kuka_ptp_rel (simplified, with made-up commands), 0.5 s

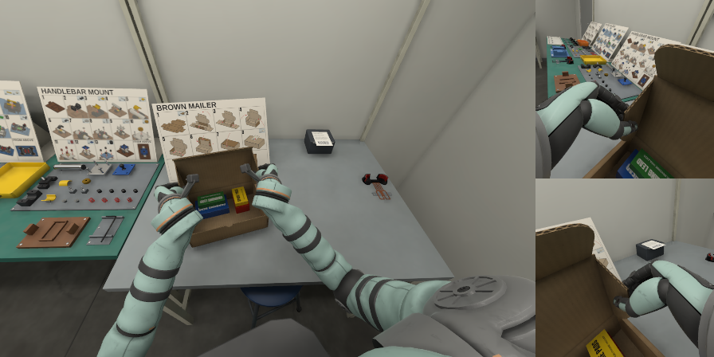R joints 23 12 -18 119 5 -99 136, 543 -178 968, 74 34 -57, 42 -91 0, 2, tips 14 35 102, 18 50 105, 4 49 104. L joints 31 0 -28 107 -3 -98 140, 557 45 968, 70 -42 -57, -52 -86 0, 6, tips 12 -30 104, 18 -49 107, 3 -48 105. Torso joints 263. Base. Head -22 40. Camera 126 -33 1392, 64 -29 -71, -37 -93 4

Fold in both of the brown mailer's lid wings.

R: PTP_REL {A1 0.41, A2 1.05, A3 -2.35, A4 0.61, A5 1.56, A6 0.06, A7 0.40}
R: GRIP(19.8)
R: SET_thumb({thumb_x -0.4, thumb_y -14.8, thumb_z 1.9})
R: SET_index({index_x 0.2, index_y 10.6, index_z 0.6})
R: SET_middle({middle_x -0.1, middle_y 8.2, middle_z -0.2})
L: PTP_REL {A1 0.07, A2 -0.25, A3 -1.67, A4 0.20, A5 0.53, A6 0.65, A7 -0.72}
L: GRIP(26.3)
L: SET_thumb({thumb_x 1.1, thumb_y 12.9, thumb_z 0.2})
L: SET_index({index_x -0.3, index_y -16.8, index_z -3.4})
L: SET_middle({middle_x -0.3, middle_y -11.1, middle_z -0.1})
